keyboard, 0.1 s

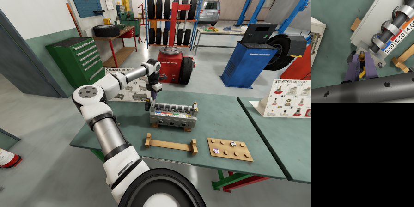R -12 471 557, 0 100 0, 65 0 -76, 12. Base. Camera 1476, 0 69 72, 100 0 0

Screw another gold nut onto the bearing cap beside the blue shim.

> f2 x12
